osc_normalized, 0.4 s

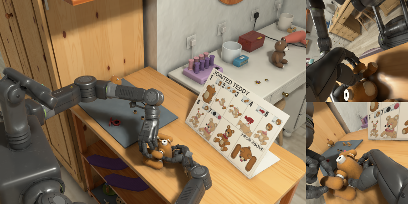R 548 15 42, -48 78 -40, 84 53 4, 28, tips 19 18 124, 14 76 125, 7 45 63, -10 43 56, -22 42 51. L 475 35 78, 12 -24 -96, 85 53 -2, 21, tips 15 -30 124, 23 -66 126, 5 -66 126, -10 -43 56, -22 -42 51. Base. Camera 27 -764 1028, 40 69 -61, 86 -51 -1

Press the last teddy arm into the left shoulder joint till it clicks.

[0.005, 0.004, 0.008, 0.000, 0.000, 0.000, 0.69, -0.006, -0.123, 0.044, -0.019, 0.136, 0.061, 0.000, 0.000, 0.000, 0.001, -0.001, -0.006, 0.000, 0.000, 0.000, -0.005, -0.003, 0.003, 0.000, 0.000, 0.000, 0.86, -0.008, 0.048, 0.034, 0.004, -0.035, 0.015, 0.002, -0.024, 0.015, 0.000, 0.000, 0.000, 0.000, 0.000, 0.000, 0.000, 0.000, 0.000]
